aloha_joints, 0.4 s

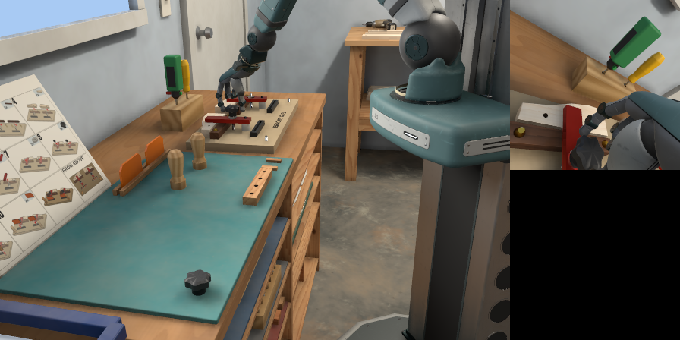R joints 61 36 109 -3 1, 364 -504 893, 0 0 -100, 48 -88 0, 18, tips -2 24 124, 32 69 125, 7 44 70. Torso joints 638. Base. Camera 671 857 1284, -24 -89 -39, -96 27 -3
[1.064, 0.631, 1.902, -0.048, 0.013, 0.19, -0.002, 0.024, 0.124, 0.032, 0.069, 0.125, 0.007, 0.044, 0.070, 0.638, 0.000, 0.000, 0.000]

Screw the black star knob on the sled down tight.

[1.064, 0.631, 1.902, -0.048, 0.013, 0.00, 0.012, 0.040, 0.123, 0.025, 0.051, 0.121, 0.007, 0.044, 0.070, 0.637, 0.000, 0.000, 0.000]
